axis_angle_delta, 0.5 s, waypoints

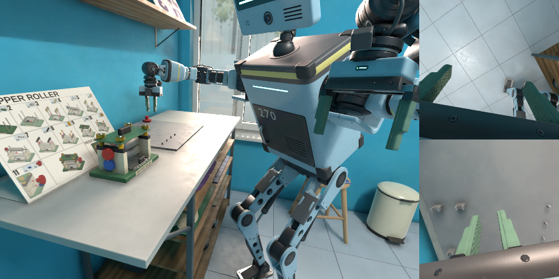R 428 -592 131, 1 -1 -100, -82 57 -1, 27. L 351 394 267, 19 8 -98, 1 -100 -8, 110. Base. Camera 749 590 370, -48 -82 -32, -87 49 4

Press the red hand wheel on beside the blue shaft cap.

right position: -0.1 0.0 0.0; rotation: 0.01 -0.99 -0.13 0.1
left position: -0.1 0.0 0.1
base: -5.0 -7.9 4.2
